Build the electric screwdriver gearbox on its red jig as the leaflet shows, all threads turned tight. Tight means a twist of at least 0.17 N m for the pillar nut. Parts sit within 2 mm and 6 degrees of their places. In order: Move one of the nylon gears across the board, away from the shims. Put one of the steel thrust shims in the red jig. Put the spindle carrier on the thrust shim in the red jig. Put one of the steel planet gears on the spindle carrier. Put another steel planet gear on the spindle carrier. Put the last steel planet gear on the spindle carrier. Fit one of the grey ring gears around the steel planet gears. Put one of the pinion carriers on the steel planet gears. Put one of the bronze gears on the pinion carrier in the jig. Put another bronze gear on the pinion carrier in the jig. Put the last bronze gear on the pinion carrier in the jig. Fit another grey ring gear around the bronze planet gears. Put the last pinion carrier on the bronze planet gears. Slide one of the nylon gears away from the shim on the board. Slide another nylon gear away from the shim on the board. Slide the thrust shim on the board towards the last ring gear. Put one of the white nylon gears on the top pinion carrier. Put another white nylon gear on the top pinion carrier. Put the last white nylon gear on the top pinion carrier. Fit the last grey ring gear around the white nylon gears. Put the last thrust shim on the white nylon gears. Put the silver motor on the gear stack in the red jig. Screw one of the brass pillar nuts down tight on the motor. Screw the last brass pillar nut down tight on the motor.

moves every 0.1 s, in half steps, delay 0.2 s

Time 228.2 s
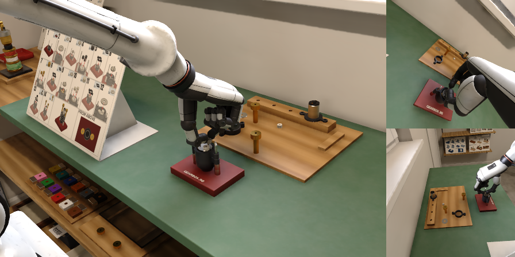C530 R501627444500600501576499565000t524553655i526579657m510564589r486561580l468559573e402516370

R500500500
hold
hold
hold
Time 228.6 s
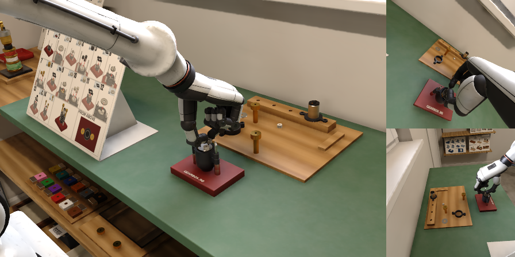C530 R501628444500600501576499565000t524553655i526579657m510564589r486561580l468559573e402516370

R500500497
R500502497
hold
R500500500
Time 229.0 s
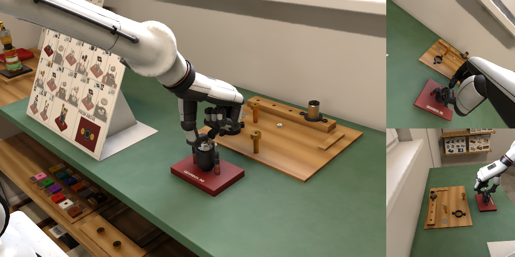C530 R501628444500600501576499565000t524553655i526579657m510564589r486561580l468559573e402516370

hold
hold
R500502500
R499504502
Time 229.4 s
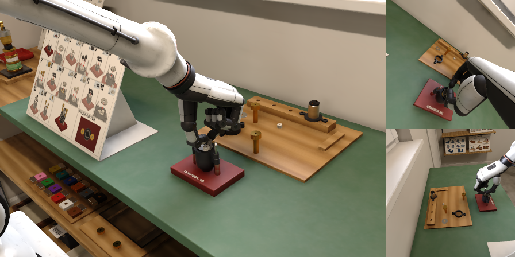C530 R501628444500600501576499565000t524553655i526579657m510564589r486561580l468559573e403516370

R497504500
R498502499
Rt502509496i502491496r500500499
Rt502511495i502490494
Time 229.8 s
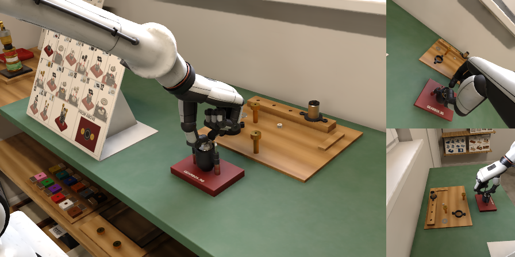C530 R501628445500600501576499565000t524553655i526579657m510564589r486561580l468559573e403516370

Rt502509496i502492496
Rt500503499i500497499
Rt500499500i500501500r500500501
Rt500498500i499502500
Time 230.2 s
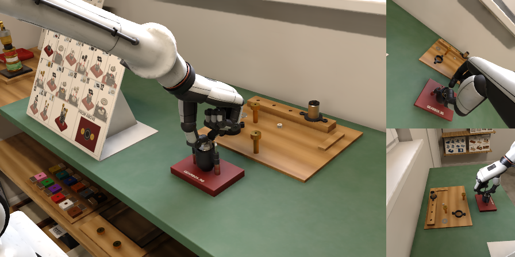C530 R501628445500600501576499565000t524553655i526579658m510564589r486561580l468559573e403516370

Rt500497500i499503500
Rt500496500i499503500
Rt500495501i500503500
hold
